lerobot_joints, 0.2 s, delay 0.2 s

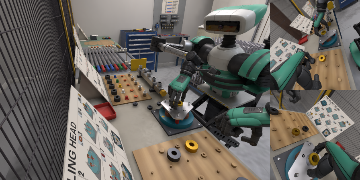R joints 110 17 -91 116 63 -78 78, 414 111 91, 0 0 -100, 90 44 0, 62, tips 15 8 125, 24 85 126, 6 85 125, -10 40 66, -21 39 60. L joints 59 101 -39 106 129 -74 -53, 416 389 143, 0 0 -100, -50 86 0, 23, tips 16 -20 106, 17 -73 107, 6 -44 74, -10 -40 67, -22 -39 60. Torso joints 192. Base. Camera 805 591 480, -29 -83 -48, -95 32 1
{"right_j1.pos": 110.2, "right_j2.pos": 16.9, "right_j3.pos": -90.7, "right_j4.pos": 116.2, "right_j5.pos": 62.6, "right_j6.pos": -78.0, "right_j7.pos": 77.5, "right_grip.pos": 64, "right_thumb_x.pos": 15.3, "right_thumb_y.pos": 8.3, "right_thumb_z.pos": 124.9, "right_index_x.pos": 23.6, "right_index_y.pos": 84.9, "right_index_z.pos": 125.7, "right_middle_x.pos": 6.3, "right_middle_y.pos": 85.0, "right_middle_z.pos": 125.5, "right_ring_x.pos": -9.9, "right_ring_y.pos": 40.0, "right_ring_z.pos": 66.3, "right_little_x.pos": -21.4, "right_little_y.pos": 39.4, "right_little_z.pos": 59.8, "left_j1.pos": 59.2, "left_j2.pos": 101.1, "left_j3.pos": -38.6, "left_j4.pos": 106.4, "left_j5.pos": 128.9, "left_j6.pos": -74.1, "left_j7.pos": -52.7, "left_grip.pos": 24, "left_thumb_x.pos": 16.3, "left_thumb_y.pos": -20.2, "left_thumb_z.pos": 106.0, "left_index_x.pos": 16.8, "left_index_y.pos": -73.4, "left_index_z.pos": 107.0, "left_middle_x.pos": 6.2, "left_middle_y.pos": -43.9, "left_middle_z.pos": 74.3, "left_ring_x.pos": -9.7, "left_ring_y.pos": -40.4, "left_ring_z.pos": 66.6, "left_little_x.pos": -21.7, "left_little_y.pos": -39.4, "left_little_z.pos": 60.0, "t1.pos": 191.8, "forward.pos": 0.0, "left.pos": 0.0, "turn_left.pos": 0.0}

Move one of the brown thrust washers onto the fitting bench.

{"right_j1.pos": 110.4, "right_j2.pos": 16.8, "right_j3.pos": -92.3, "right_j4.pos": 116.2, "right_j5.pos": 62.1, "right_j6.pos": -76.9, "right_j7.pos": 78.3, "right_grip.pos": 64, "right_thumb_x.pos": 15.3, "right_thumb_y.pos": 8.6, "right_thumb_z.pos": 124.9, "right_index_x.pos": 23.6, "right_index_y.pos": 84.8, "right_index_z.pos": 125.7, "right_middle_x.pos": 6.2, "right_middle_y.pos": 85.2, "right_middle_z.pos": 125.5, "right_ring_x.pos": -9.9, "right_ring_y.pos": 40.0, "right_ring_z.pos": 66.4, "right_little_x.pos": -21.3, "right_little_y.pos": 39.4, "right_little_z.pos": 59.9, "left_j1.pos": 59.3, "left_j2.pos": 101.2, "left_j3.pos": -38.4, "left_j4.pos": 106.4, "left_j5.pos": 129.0, "left_j6.pos": -74.3, "left_j7.pos": -52.6, "left_grip.pos": 25, "left_thumb_x.pos": 16.3, "left_thumb_y.pos": -20.1, "left_thumb_z.pos": 106.0, "left_index_x.pos": 16.8, "left_index_y.pos": -73.5, "left_index_z.pos": 107.1, "left_middle_x.pos": 6.2, "left_middle_y.pos": -43.9, "left_middle_z.pos": 73.7, "left_ring_x.pos": -9.7, "left_ring_y.pos": -40.4, "left_ring_z.pos": 66.6, "left_little_x.pos": -21.5, "left_little_y.pos": -39.4, "left_little_z.pos": 60.1, "t1.pos": 190.8, "forward.pos": -0.1, "left.pos": -0.1, "turn_left.pos": 0.0}
